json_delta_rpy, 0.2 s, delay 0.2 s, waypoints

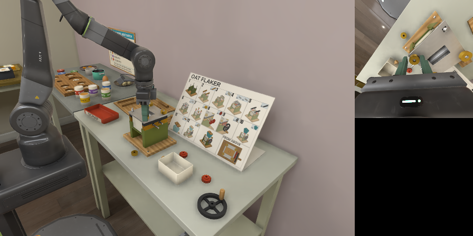R 406 -202 1022, 0 0 -100, 65 76 0, 33. Base. Camera -20 -872 1431, 59 66 -47, 76 -65 2

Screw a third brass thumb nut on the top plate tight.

{"arm": {"position": {"x": -0.1, "y": -0.3, "z": -0.1}, "rotation": {"roll": 0.0, "pitch": 0.1, "yaw": -43.0}, "grip": 0.19}}
